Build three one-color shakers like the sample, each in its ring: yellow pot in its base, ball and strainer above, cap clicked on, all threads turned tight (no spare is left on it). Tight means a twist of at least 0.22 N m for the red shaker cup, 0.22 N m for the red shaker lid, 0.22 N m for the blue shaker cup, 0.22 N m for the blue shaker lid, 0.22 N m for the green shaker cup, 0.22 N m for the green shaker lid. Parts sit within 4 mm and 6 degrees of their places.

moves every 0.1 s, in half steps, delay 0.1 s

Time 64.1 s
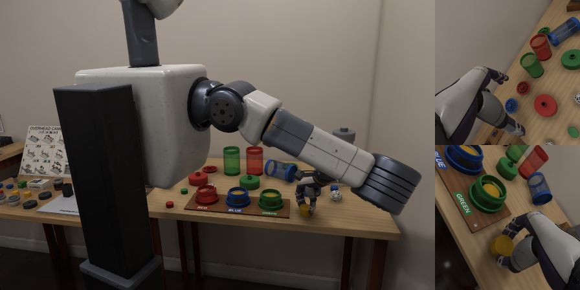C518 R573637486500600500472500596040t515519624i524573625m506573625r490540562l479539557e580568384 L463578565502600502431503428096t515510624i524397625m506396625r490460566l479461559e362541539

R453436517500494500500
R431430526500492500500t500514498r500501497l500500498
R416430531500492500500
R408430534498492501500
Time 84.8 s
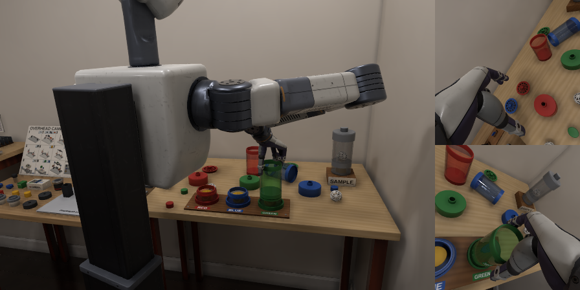C518 R544606503500600499564501577096t515491623i524604625m506604625r490540565l478539560e591529438 L463577565502600502431503428096t515510624i524397625m506396625r490460566l479461559e362541539

R500498500501390502500e510474407
R500500500501402502500
R502500499503418501500e495460476
R501500502501428502500
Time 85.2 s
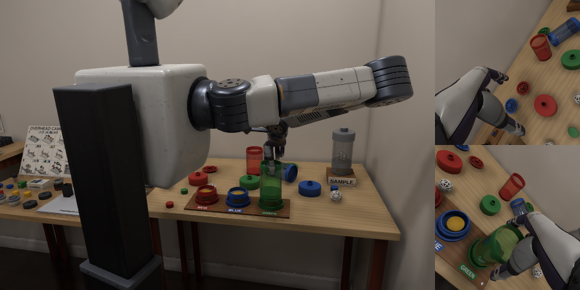C518 R544606502501600499495501600096t515491623i524604625m506604625r490540566l479539560e593524420 L463577565502600502431503428096t515510624i524397625m506396625r490460566l479461559e362541539

R501498504501440502500
R503498503501452502500
R503500501502458499500e494476517
R503500501502460499500e504520499
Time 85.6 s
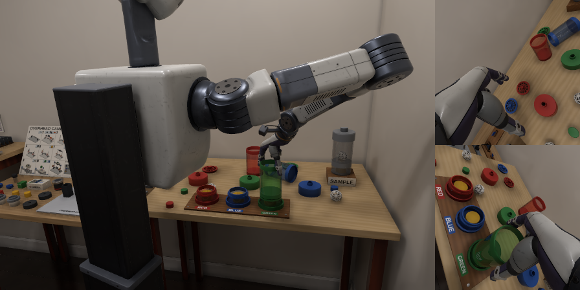C518 R544606503500600499454501589096t515491623i523604625m506604625r490540566l479539560e591513423 L463578565502600502431503428096t515510624i524397625m506396625r490460566l479461559e362541539

R500500500500458500500
R500500500498450501500e514570486
R500500500500434500500e511584500
R502502499500418500500e507578514
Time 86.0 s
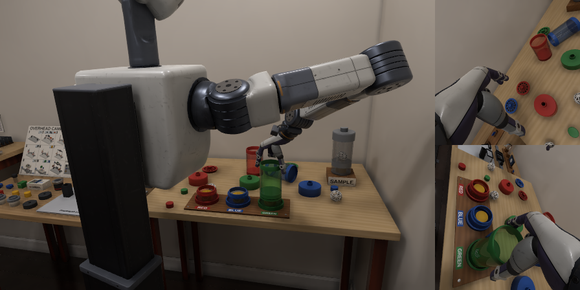C518 R544606503501600500430501571096t515491623i524604625m506604625r490540566l479539560e593520422 L463577565502600502431503428096t515510624i524397625m506396625r490460566l479461559e362541539

R500500500500404500500
R499500503500396500500
R499500503500388500500e481516594
R499500503500390500500
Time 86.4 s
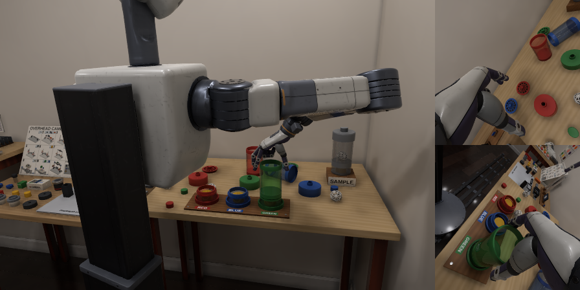C518 R544606503501600500401501515096t515491623i524604625m506604625r490540566l479539560e593532430 L463577564502600502431503428096t515510624i524397625m506396625r490460566l479461559e362541539

R501500502500390500500e470502598
R501500502499390498500
R501500502499388498500e460490589
R501500502499388498500e456478584
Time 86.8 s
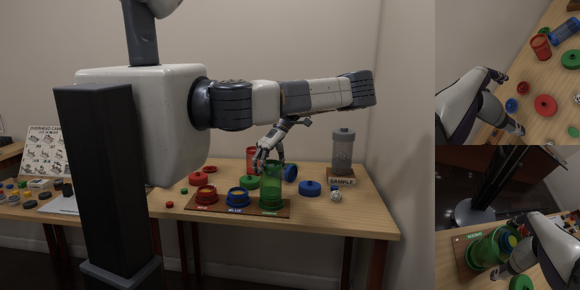C518 R544606503499600501418500443096t515491623i524604625m506604625r490540566l479539560e587533448 L463577565502600502431503428096t515510624i524397625m506396625r490460566l479461559e362541539

R501500502499388498500
R502500499499394496500e462480559
R502500499499428498500
R502500499501468497500
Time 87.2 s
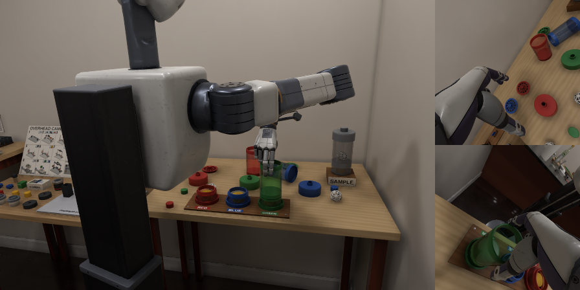C518 R543606504499600500481500402096t515491623i524604625m506604625r490540566l479539560e579530463 L463577565502600502431503428096t515510624i524397625m506396625r490460566l479461559e362542539

hold
hold
hold
Rt500508501i500496500m500495500
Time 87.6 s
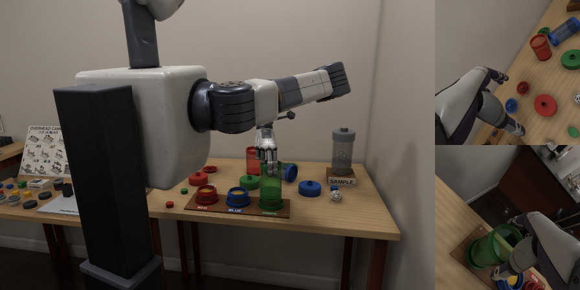C518 R544606503500600500496500400096t515491623i523604625m506604625r490540566l479539560e578529464 L463577565502600502431503428096t515510624i524397625m506396625r490460566l479461559e362542539

hold
Rt500507501i500496500m501495500
Rt500505500i500495500m501495500
Rt500504500i500495500m500495500
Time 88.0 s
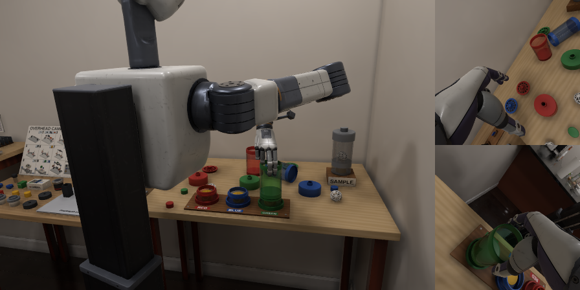C518 R544606503500600500495500400084t515499625i523598625m506598625r490540566l479539560e578528464 L463577565502600502431503428096t515510624i524397625m506396625r490460566l479461559e362542539

Rt500504500i500495500m500495500
Rt500504500i500495500m500495500
Rt500501500i501500500m500495500
Rt500505500i500498500m500498500l500500499
Rt501519500i499491501m500492500r500500498l500500498
Rt502532498i499484501m500486499r500500497l501500497
Rt502535496i499483500m500483498
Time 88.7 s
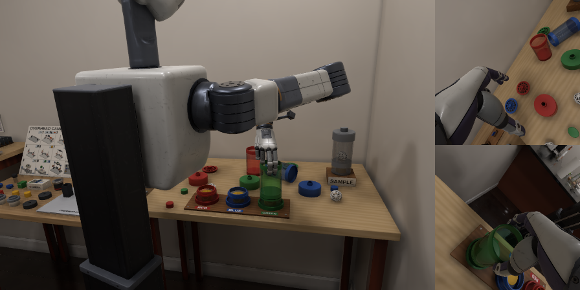C518 R544606503500600500495500400074t515503624i524593625m506592625r490540565l478539559e578529464 L463578565502600502431503428096t515510624i524397625m506396625r490460566l479461559e362542539

R500502500i499482500m500483498r500500497l501501497
R500510500t502534495r500500497
R500514500500520500500l500500498
R502514499500562500500r500500497l500500498
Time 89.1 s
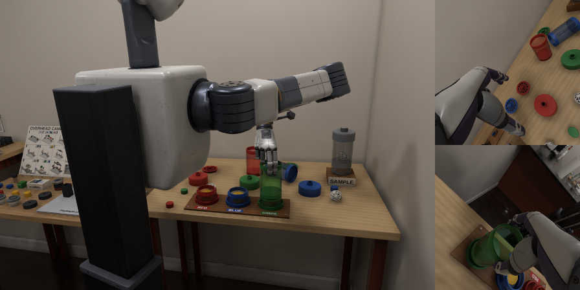C518 R544606504500600500494500400072t515505625i524592626m507592625r491540561l479540555e578529464 L463577565502600502431503428096t515510624i524397625m506396625r490460566l479461559e362542539

R502512499501600502500e530516455
R502512499501616502500m499483498r500501497l500501498e539514437
R501512497501618502500e540510423 Le500492500
R501512497501618502500e542510410
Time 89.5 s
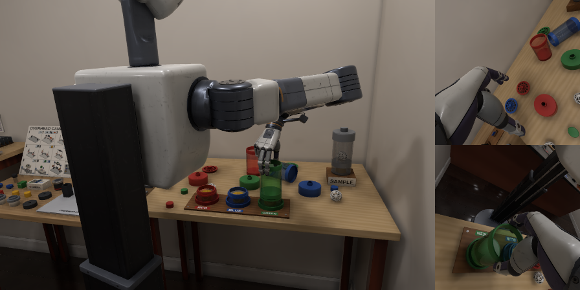C518 R544606504500600500434500425072t515504624i524592626m507591625r491541558l479541553e583531457 L463578565502600502431503428096t515510624i524397625m506396625r490460566l479461559e362541539

R501512497500618500500t503535496r499501499l500501498e539504403
R499512498500618500500e532500403
R499512496501618502500e527496399 Le504506500
R499512496501616502500m500484499r500502499e520490403
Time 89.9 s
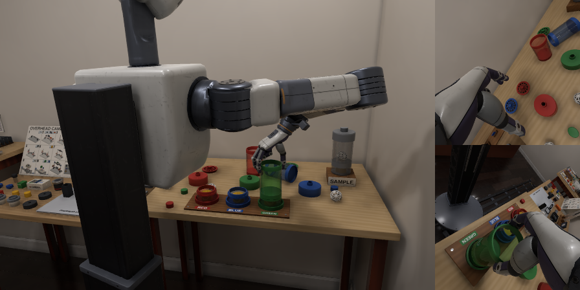C518 R544606504501600500400501496072t515504624i524591626m506591625r490542556l478542551e591531439 L463577564502600502431503428096t515510624i524397625m506396625r490460566l479461559e362540539

R499510496501608502500e513484414
R497510497500590500500e505474445
R497510497500574500500e500466470
R497510499500566500500e497462486
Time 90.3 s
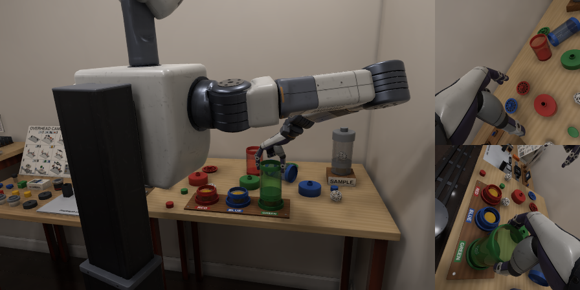C518 R544606503501600500420501561072t514504624i524591626m506591625r490543556l478542551e593527423 L463577564502600502431503428096t515510624i524397625m506396625r490460566l479461559e362541539

R497510497501560502500t505536496i498483500e498478484
R497510497501558502500e500506483
R497510497499556503500e504530477
R497510497498556501500e505538483
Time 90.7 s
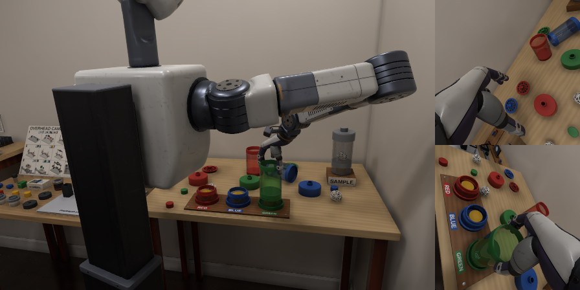C518 R544606503500600500452500588072t513504624i523591626m506591625r490543556l478542551e593522419 L463577564502600502431503428096t515510624i524397625m506396625r490460566l479461559e362542539

R497510499500562500500t507536496m500484498
R497510499500572500500
R497510499500580500500
R498524501500572500500
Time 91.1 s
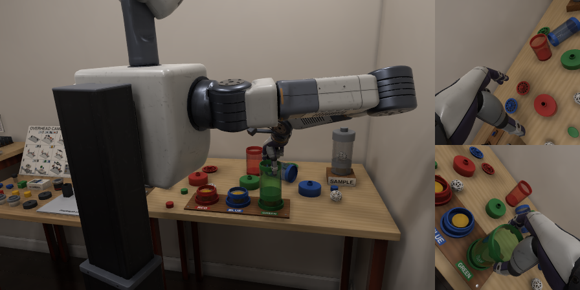C518 R544607503500600500495500600072t514504624i523591625m506591625r490543556l478542551e594530416 L463577564502600502431503428096t515510624i524397625m506396625r490460566l479461559e362541539

R498542501501558502500
R497546499499568503500t503535496e492538565
R496542500498594501500e487544597
R496532501496614501500e472550621
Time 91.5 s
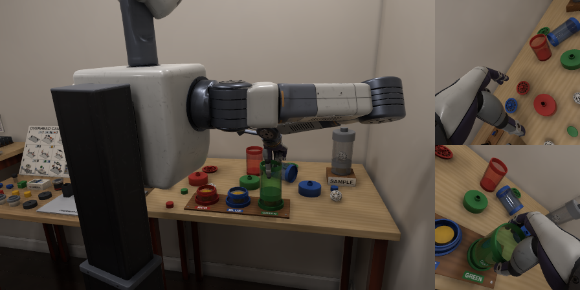C518 R544609503500600501542499591072t512504624i523591625m506591624r490543556l478542551e593536424 L463577564502600502431503428096t515510624i524397625m506396625r490460566l479461559e362541539

R498530501496622501500e464556622
R498530501496622501500e455556615
R497530499496620501500e451538605
R499528498496590501500e462516576
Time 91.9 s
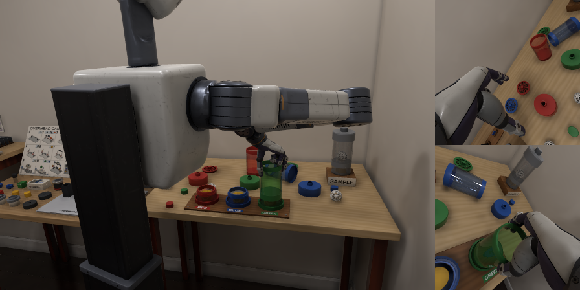C518 R544609504500600502595499531071t507505624i524591625m507592624r490543556l478542551e587544446 L462577564502600502431503428096t515510624i524397625m506396625r490460566l479461559e362541539

R499526498496542501500e480504537
R499526496496514501500
hold
hold
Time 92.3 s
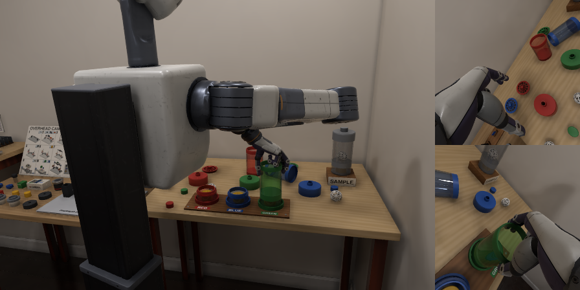C518 R544609503501600501600499503071t506506623i525591625m507592624r490543556l478542551e583544456 L462577564502600502431503428096t515510624i524397625m506396625r490460566l479461559e362541539

R499520498t506522499i499489500m499488500e496500506
R499512498t501505500i500497500m500497500e500490504
R500506500t500498500i500501500m500501500e498484507
R500500500t500496500i499503500m500503500e500486504
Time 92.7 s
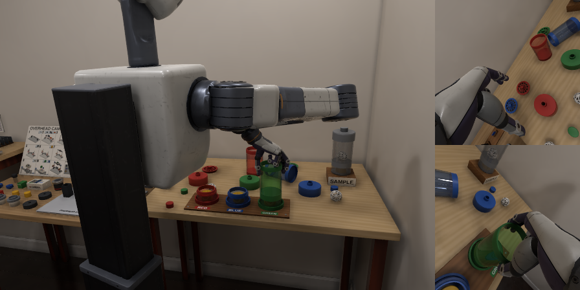C518 R544609503501600500600499502073t506505623i525592625m507594624r490543556l478542551e583542456 L463577565502600502431503428096t515510624i524397625m506396625r490460566l479461559e362541539

Rt501492500i499506500m500506500r500499501l500500501e498488505
Rt506483499i499511500m500514501r500498504l500498504
Rt507487500i499508500m499511501r500499503l501497504
R500498500t506493499i499505499m499505500r500498506l500499504
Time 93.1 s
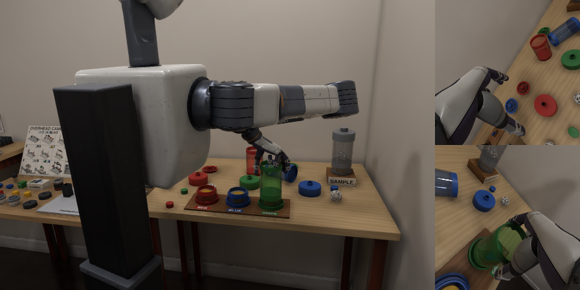C518 R544609503500600500600500502096t509491623i524603625m507604625r490542558l478540553e583540457 L463577565502600502431503428096t515510624i524397625m506396625r490460566l479461559e362541539

R500490500t504499500i499502499r500500504l500500502
R500478500500498500500r500500504l500500502e501474502
R501454502500496500500i500503499r500500502e501438504 Le500500500
R502434506498492501500t501500500r500500502l501500502e497412503
